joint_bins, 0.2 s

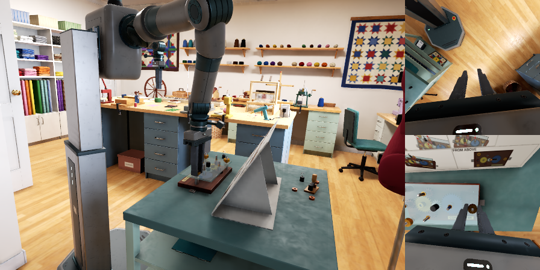R joints 45 98 -116 130 -148 39 132, 150 -512 71, 0 0 -100, -95 -32 0, 27. L joints 117 55 -124 134 -87 72 -118, 439 279 339, 0 0 -100, 21 98 0, 31. Torso joints 925. Base. Camera -433 -1224 442, 63 74 -24, 77 -64 4

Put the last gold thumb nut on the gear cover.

139 130 119 128 131 129 196 0 128 128 128 128 129 128 128 61 127 128 128 128
